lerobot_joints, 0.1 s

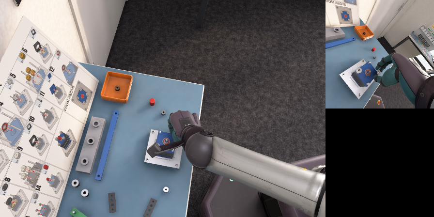R joints -30 28 -65 108 -11 43 72, 430 -254 106, 0 0 -100, -6 -100 0, 16, tips 17 31 125, 24 62 126, 6 63 126, -10 43 56, -22 41 52. Torso joints 609. Base. Camera 584 14 925, -15 -40 -91, -97 24 6
{"j1.pos": -30.4, "j2.pos": 28.4, "j3.pos": -65.3, "j4.pos": 107.5, "j5.pos": -11.0, "j6.pos": 43.2, "j7.pos": 72.2, "grip.pos": 17, "thumb_x.pos": 16.7, "thumb_y.pos": 31.3, "thumb_z.pos": 124.6, "index_x.pos": 23.7, "index_y.pos": 62.1, "index_z.pos": 125.8, "middle_x.pos": 6.4, "middle_y.pos": 62.9, "middle_z.pos": 126.0, "ring_x.pos": -10.1, "ring_y.pos": 42.9, "ring_z.pos": 56.4, "little_x.pos": -21.9, "little_y.pos": 41.4, "little_z.pos": 51.6, "t1.pos": 609.4, "forward.pos": 0.0, "left.pos": 0.0, "turn_left.pos": 0.0}

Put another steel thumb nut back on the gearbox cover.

{"j1.pos": -31.1, "j2.pos": 27.3, "j3.pos": -66.2, "j4.pos": 106.8, "j5.pos": -11.6, "j6.pos": 44.7, "j7.pos": 71.9, "grip.pos": 17, "thumb_x.pos": 15.8, "thumb_y.pos": 31.4, "thumb_z.pos": 124.6, "index_x.pos": 23.7, "index_y.pos": 62.5, "index_z.pos": 125.7, "middle_x.pos": 6.4, "middle_y.pos": 63.4, "middle_z.pos": 125.3, "ring_x.pos": -10.1, "ring_y.pos": 41.0, "ring_z.pos": 63.4, "little_x.pos": -21.9, "little_y.pos": 40.4, "little_z.pos": 55.6, "t1.pos": 609.4, "forward.pos": -0.1, "left.pos": 0.1, "turn_left.pos": 0.0}
